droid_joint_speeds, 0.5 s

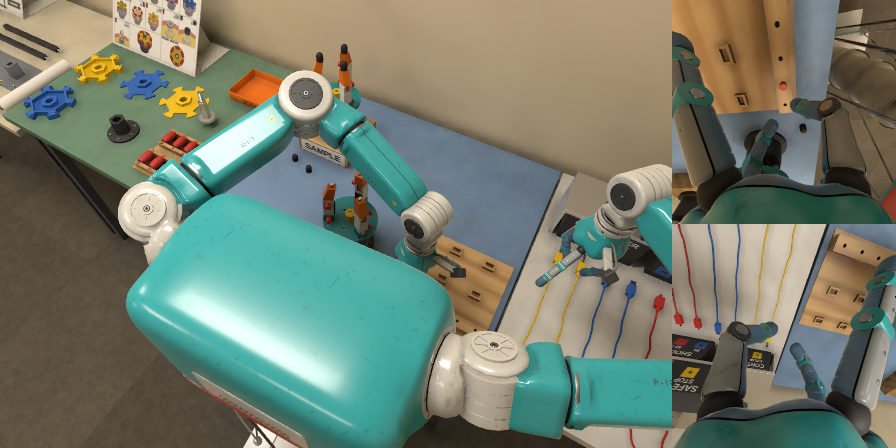R joints 64 92 -50 119 103 -93 -11, 375 -386 225, 0 1 -100, 56 83 1, 24, tips 0 -18 123, 96 0 108, 0 19 124, -96 0 108. L joints 109 5 -90 95 -78 69 -36, 270 -111 117, 0 1 -100, -81 -58 0, 24, tips 0 18 123, 96 0 109, 0 -19 123, -96 0 108. Torso joints 436. Base. Camera -176 -183 932, 50 28 -82, 46 -89 -2

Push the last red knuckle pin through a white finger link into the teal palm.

[0.00, 0.00, 0.00, 0.00, 0.00, 0.00, 0.00, 0.81, 0.000, 0.000, 0.000, 0.000, 0.000, 0.000, 0.000, 0.000, 0.000, 0.000, 0.000, 0.000, -0.23, -0.10, -0.09, -0.07, -0.23, -0.02, 0.04, 0.81, 0.000, 0.000, 0.000, 0.000, 0.000, 0.000, 0.000, 0.000, 0.000, 0.000, 0.000, 0.000, -0.001, 0.000, 0.000, 0.000]
